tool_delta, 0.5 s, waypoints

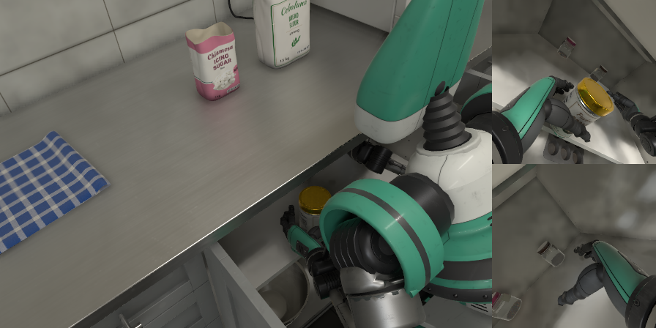R 123 860 1010, -92 26 29, 30 1 95, 96, tips 15 -12 123, 21 104 125, 4 106 125, -13 107 122, -28 102 104. L 82 877 717, 39 26 88, 91 0 -41, 96, tips 15 12 123, 21 -105 124, 5 -106 125, -12 -107 121, -29 -105 102. Camera 944, -7 68 73, 99 10 0

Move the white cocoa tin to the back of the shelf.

R500500500t500500501i500501500m500500500r500500500l500501499 L502501511500500500500t500498501i500500500m500500500r500500500l500500500
